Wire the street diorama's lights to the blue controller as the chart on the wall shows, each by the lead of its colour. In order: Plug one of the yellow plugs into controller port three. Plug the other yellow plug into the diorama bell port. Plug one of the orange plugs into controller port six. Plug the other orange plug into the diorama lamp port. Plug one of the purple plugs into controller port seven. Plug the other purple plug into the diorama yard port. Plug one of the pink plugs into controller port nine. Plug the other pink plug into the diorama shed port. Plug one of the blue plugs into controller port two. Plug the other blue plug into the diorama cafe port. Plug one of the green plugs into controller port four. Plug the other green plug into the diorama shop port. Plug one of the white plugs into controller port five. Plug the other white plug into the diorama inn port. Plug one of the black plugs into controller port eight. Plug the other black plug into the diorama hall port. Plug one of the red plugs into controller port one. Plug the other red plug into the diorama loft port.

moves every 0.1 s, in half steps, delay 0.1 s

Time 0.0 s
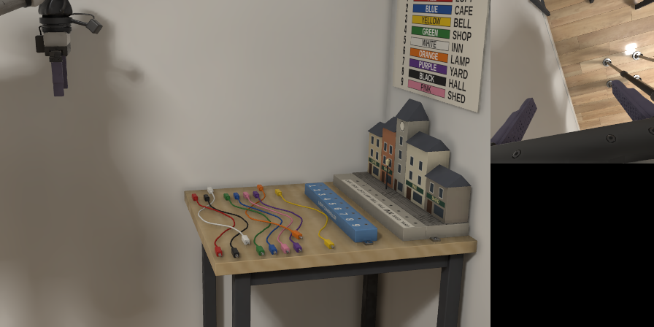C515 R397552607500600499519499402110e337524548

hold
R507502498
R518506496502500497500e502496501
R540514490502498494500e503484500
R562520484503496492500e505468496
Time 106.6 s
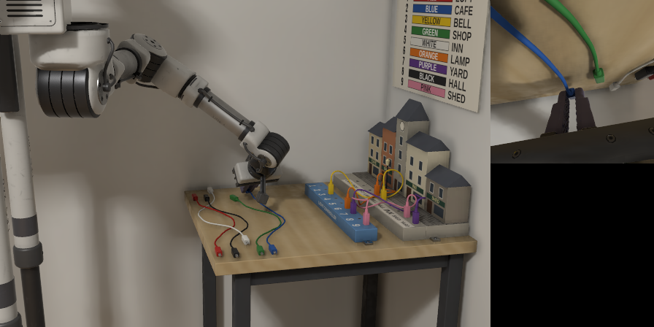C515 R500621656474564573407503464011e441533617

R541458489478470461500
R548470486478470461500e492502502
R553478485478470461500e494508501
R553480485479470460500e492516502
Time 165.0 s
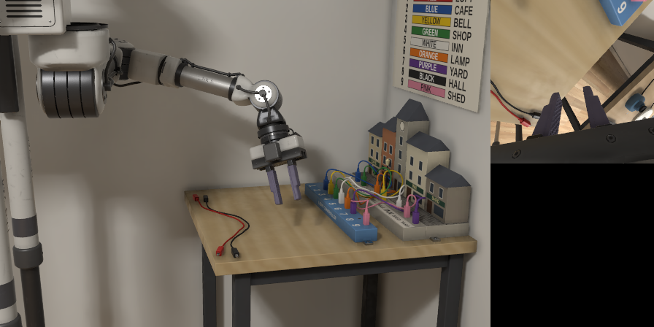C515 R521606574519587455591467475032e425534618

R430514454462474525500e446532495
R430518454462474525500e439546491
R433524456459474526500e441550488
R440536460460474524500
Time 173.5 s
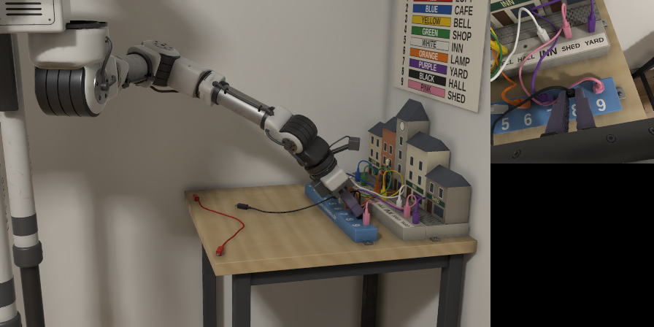C515 R563618592560579512521500402011e450536615

hold
R497496501
R483478496
R468458494501500503500
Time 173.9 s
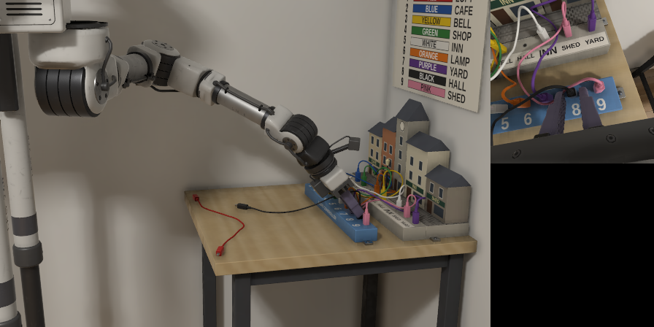C515 R563618592559580512521499402020e450536615

R456446495503504514500e481428500
R446444498504508527511e492402490
R438456510506514538500
R432472523506516545500
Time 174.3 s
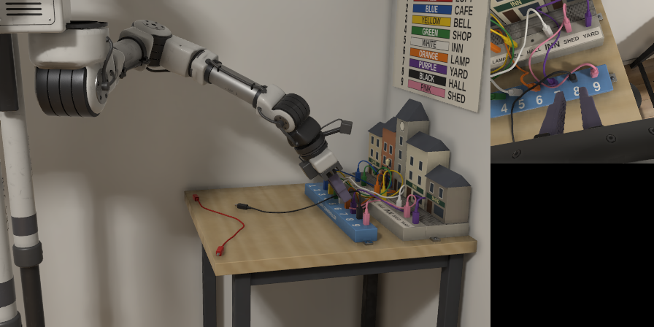C515 R554607591551585512518503402021e446523615

R433488537506518549500
R433504544508518550500
R435512548508518550500
R437512549508516550500e525490490
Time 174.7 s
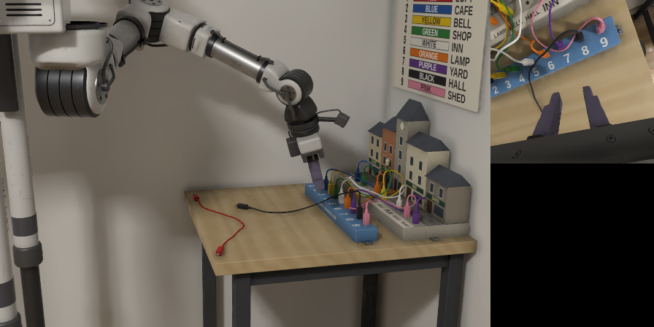C515 R539604598522597512503512401032e446511612

R437512549508516550500e531492489
R438510550507518548500e527512496
R438512550507516548500e523528501
R438514550509516549500e530526498
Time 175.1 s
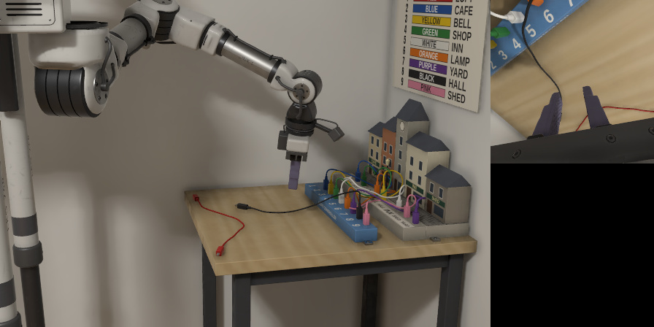C515 R526606609488598517485515402032e451511610

R439514549509516549500e539516492
R439514549509518549500
R442520548509518549500
R445528548509516549500
